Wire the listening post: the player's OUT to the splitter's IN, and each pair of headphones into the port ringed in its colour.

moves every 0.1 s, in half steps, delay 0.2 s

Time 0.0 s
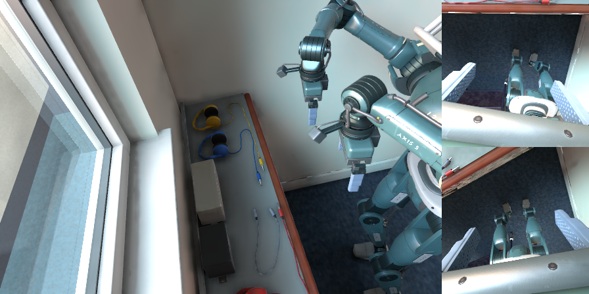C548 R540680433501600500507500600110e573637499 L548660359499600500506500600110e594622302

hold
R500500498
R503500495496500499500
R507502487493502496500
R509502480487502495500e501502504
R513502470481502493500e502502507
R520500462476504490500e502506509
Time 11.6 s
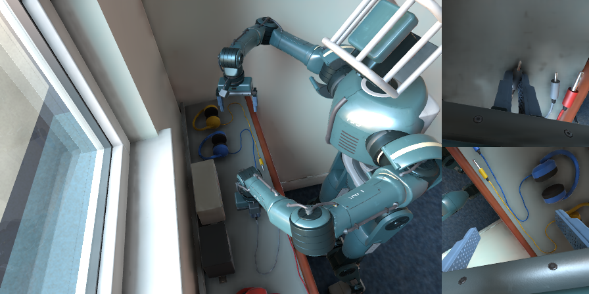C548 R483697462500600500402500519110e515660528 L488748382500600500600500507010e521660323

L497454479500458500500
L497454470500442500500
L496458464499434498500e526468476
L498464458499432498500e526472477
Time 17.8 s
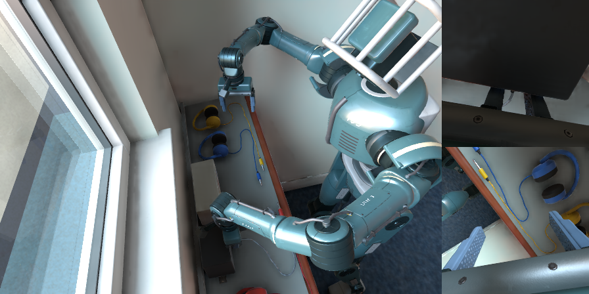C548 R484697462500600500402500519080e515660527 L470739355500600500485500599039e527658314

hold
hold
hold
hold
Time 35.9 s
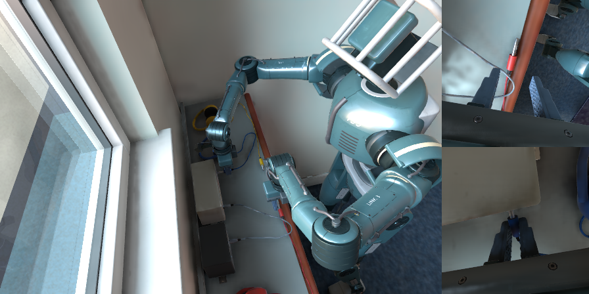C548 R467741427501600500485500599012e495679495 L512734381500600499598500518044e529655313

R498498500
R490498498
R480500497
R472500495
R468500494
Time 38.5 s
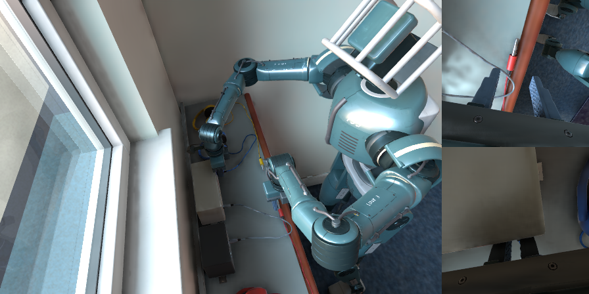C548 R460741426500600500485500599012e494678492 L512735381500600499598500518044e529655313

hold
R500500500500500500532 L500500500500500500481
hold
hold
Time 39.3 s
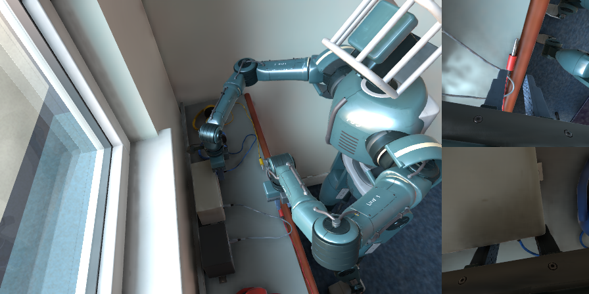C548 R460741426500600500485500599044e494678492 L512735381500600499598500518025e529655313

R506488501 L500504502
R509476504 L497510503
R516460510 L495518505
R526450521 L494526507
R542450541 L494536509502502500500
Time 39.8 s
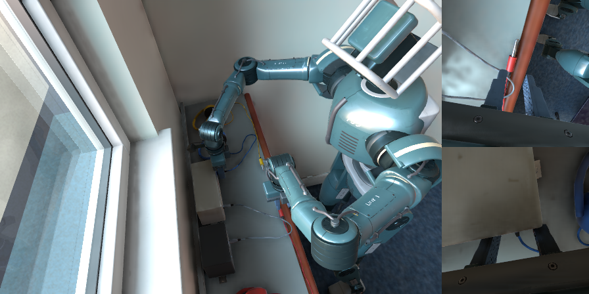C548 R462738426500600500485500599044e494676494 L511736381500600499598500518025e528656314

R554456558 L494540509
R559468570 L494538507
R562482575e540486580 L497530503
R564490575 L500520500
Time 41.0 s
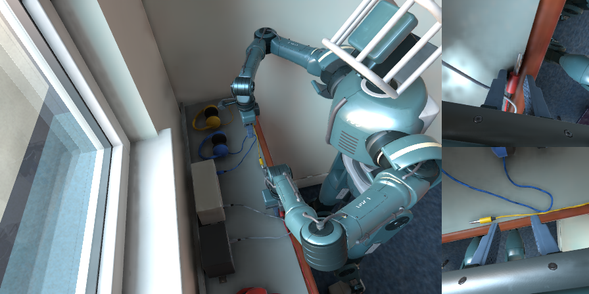C548 R491723459500600500485500599044e515671530 L510748382500600500599500517025e525663315

hold
R500500500 L500502498
hold
L500502498500502500475
hold
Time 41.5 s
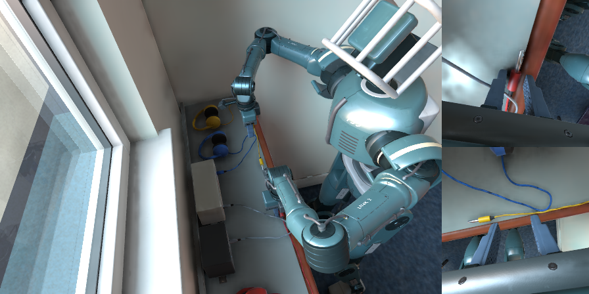C548 R491723459500600500485500599044e515671529 L510748382500600500599500517025e526663315

hold
hold
L496500501
L493494502
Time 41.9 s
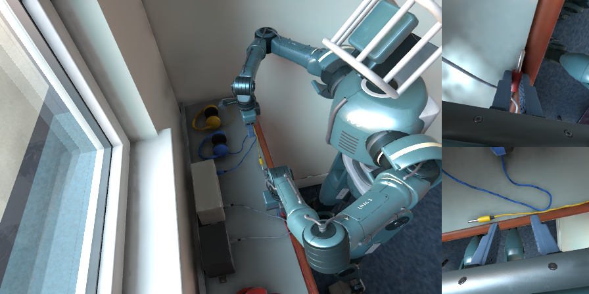C548 R491723459500600500485500599044e515671529 L510748381500600500599500516012e526663315

L490484506500496500500
L483470510500482500500e498476508
L476464515500466500500
L471464520500450500500
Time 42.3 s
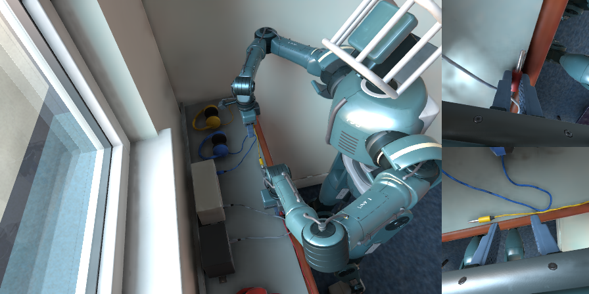C548 R491723459500600500485500599044e515671529 L508745383500600500598500522012e525661316

L466468523500440500500
L461474524500436500500
L457478527500436500500e485484529
L455484526500436500500
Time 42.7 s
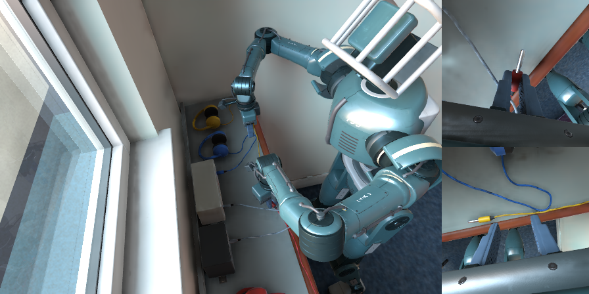C548 R491723459500600500485500599044e515671529 L499737388500600500575500566012e523658320

L454488528500436500500
L456492529500434500500
L454492528500434500500
L454494528500436500500e484494539
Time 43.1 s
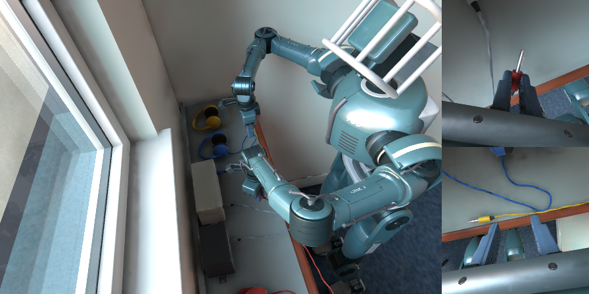C548 R491723459500600500485500599044e515671529 L490735394500600500540500591012e519656328

L456498529500440500500e483496543
L459500525500448500500e484502541
L464500522500458500500
L471502518500476502500
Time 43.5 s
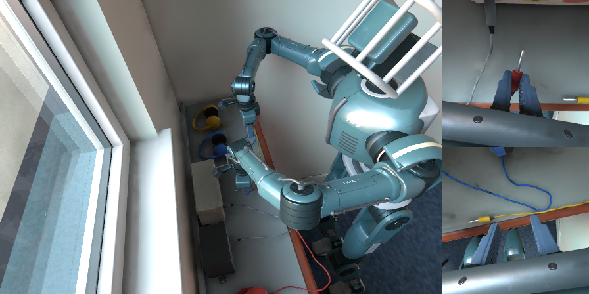C548 R491723459500600500485500599044e515671529 L481734400500600500496500600012e516656337

L481502512500492500500
L490500506500498500500
hold
L500500500
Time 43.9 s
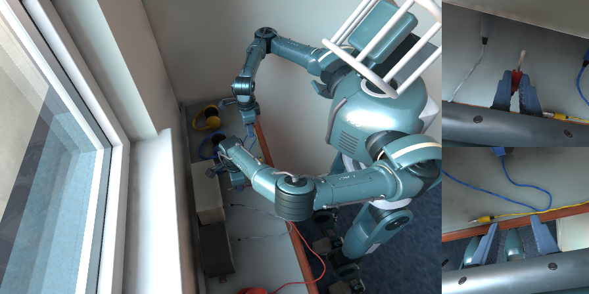C548 R491723459500600500485500599044e515671529 L476734403500600500485500599012e514658342

hold
hold
L499502504
L497506512
L494512525
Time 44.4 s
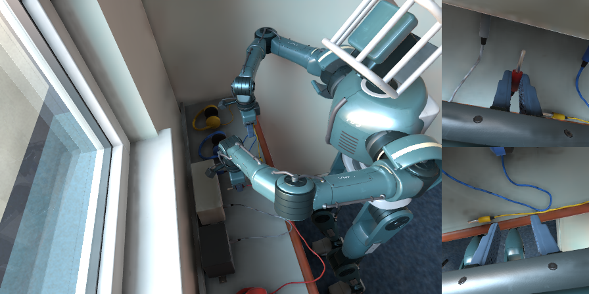C548 R491723459500600500485500599044e515671529 L476734403499600500485500599012e514658342

L489516536
L485520544
L481520543
L479514528
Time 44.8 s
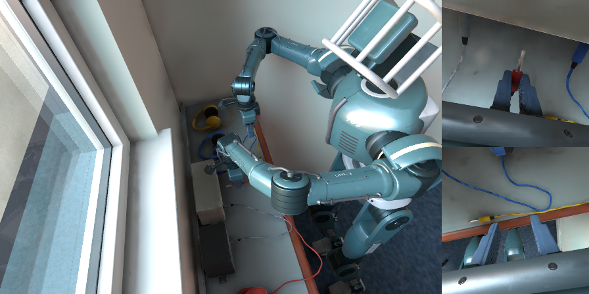C548 R491723459500600500485500599044e515671529 L474737410500600500485500599012e512661349

L477506509
L482502500
L484500498
L484500498
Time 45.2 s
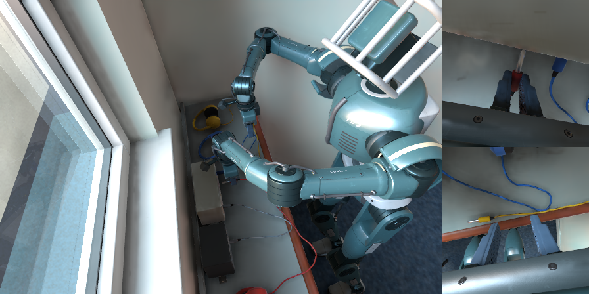C548 R491723459500600500485500599044e515671529 L469739414499600500485500599012e511664354

L484500496
hold
hold
hold
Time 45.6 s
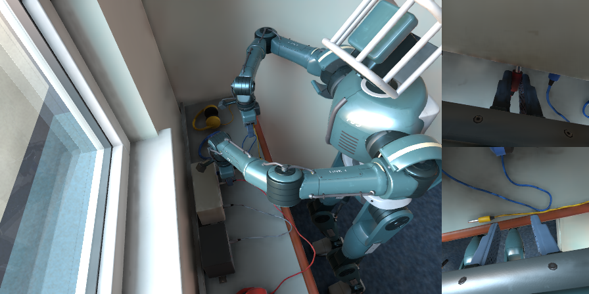C548 R491723459500600500485500599044e515671529 L467739413499600500485500599012e510665355

L488500497e500494508
L478500497e499500514
L468502494
L468502494
L459504492501498506500
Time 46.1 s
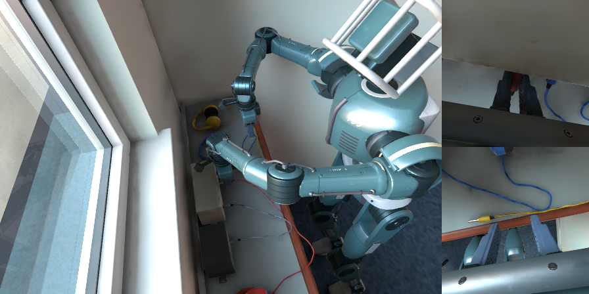C548 R491723459500600500485500599044e515671529 L465739413500600500485500599012e510666357

L457504492499498512500
L451504488499500514500
L445504489499500514500
hold
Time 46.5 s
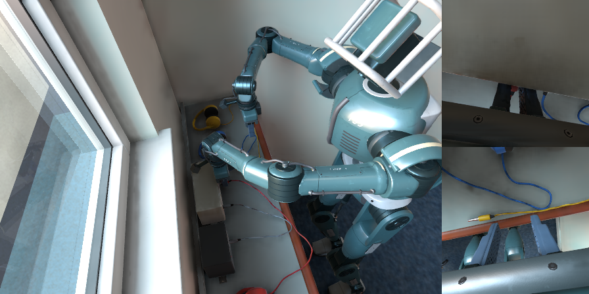C548 R492723459500600500485500599044e515671529 L462739413499600499485501599012e510667359

hold
L475502494500500508500
L487502495501500502500
L497500497502500500500
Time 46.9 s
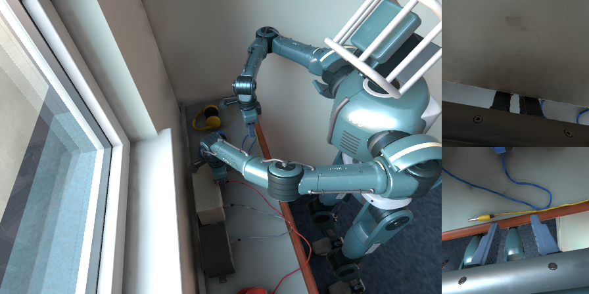C548 R492723459500600500485500599044e515671529 L460739413498600499485501599012e510668360

L502500499500500498500
hold
L502500499
hold
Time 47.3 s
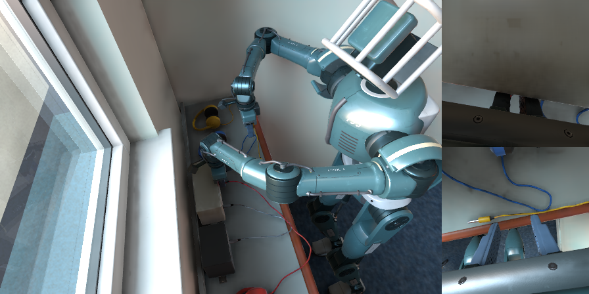C548 R491723459500600500485500599044e515671529 L460739413499600499485500599012e510667359

hold
L502500499500498500532
hold
hold
hold
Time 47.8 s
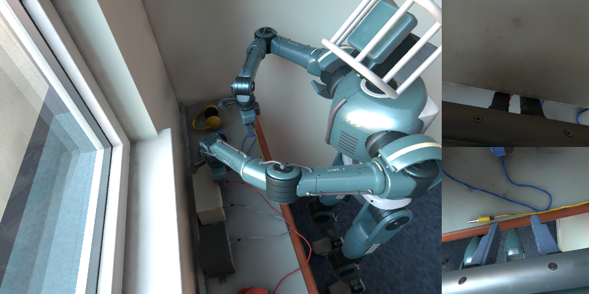C548 R491723459500600500485500599044e515671529 L461739412499600499485500599023e510667358

hold
hold
R500502498500496500500 L502496500
R503504497500490500500 L504486501
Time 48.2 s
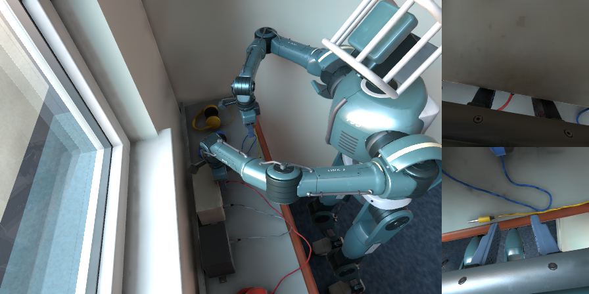C548 R491723459500600500485500599044e515671529 L461739412499600499484500599044e510667358

R504506491500478500500 L512468495e503472488
R508510485500464500500 L522450487e507460473
R511514478500452500500 L538446470e513456448
R514516475500440500500 L557454450e523450423
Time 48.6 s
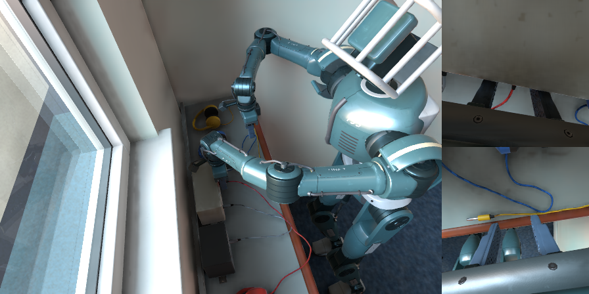C548 R491724457500600500473500596044e514672528 L462734412499600499484501599044e511662355

R515518473502434500500 L571470435500500498500e530456410
R515520471501432502500 L576484426e535468408
R515520471500432500500 L576492424e540476409
R515520473500432500500 L576496424e546482412
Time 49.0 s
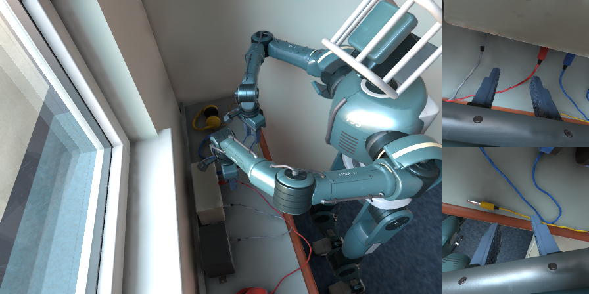C548 R494728452500600500433500574044e510673524 L476725400499600500484500599044e517653336

R513518472500432500500 L576496424e551486416
R513518472500432500500 L574496423e557490419
R512518474500438500500 L569496428e559494428
R514516477500446500500 L560498438e557496435
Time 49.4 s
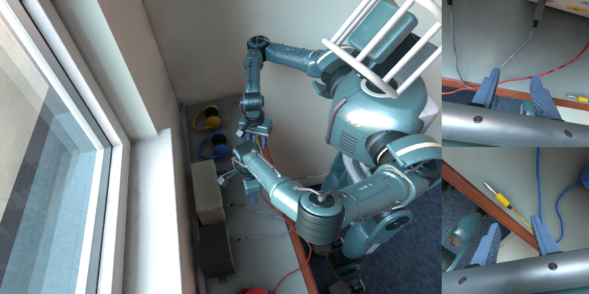C548 R497732446500600500405500530044e506675519 L492724383499600500484500599044e528649317

R510512484500458500500 L546500454e544500453
R505508489500474500500 L530500470e530500470
R501504494500486500500 L516500483
hold
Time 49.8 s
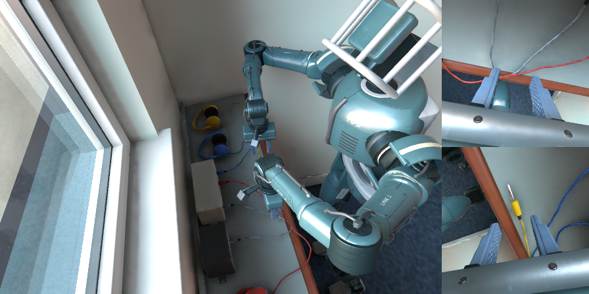C548 R500736441500600500400500492044e504676516 L504724370499600500484500599044e538649306

hold
L500500500
hold
R500502500500500500481
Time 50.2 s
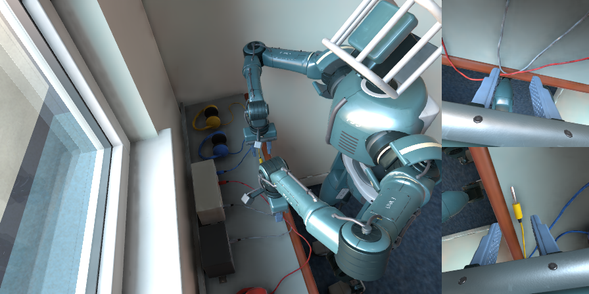C548 R500736441500600500401500489044e504676515 L505724370500600500484500599044e539649306

R500506500
R498514500
R498524500
R496534499
